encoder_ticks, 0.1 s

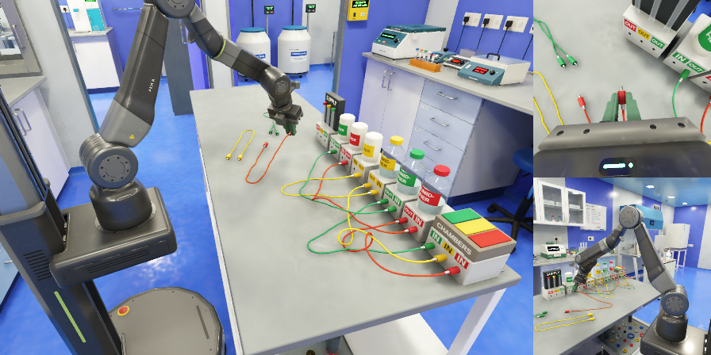R joints -12 39 82 15 33 -29, 660 92 93, 40 23 -89, 50 -87 0, 13. Torso joints 469. Base. Camera 125 -812 547, 37 77 -53, 90 -44 -2
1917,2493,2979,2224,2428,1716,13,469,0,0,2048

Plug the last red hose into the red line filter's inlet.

1953,2503,2979,2115,2398,1926,0,469,0,0,2048
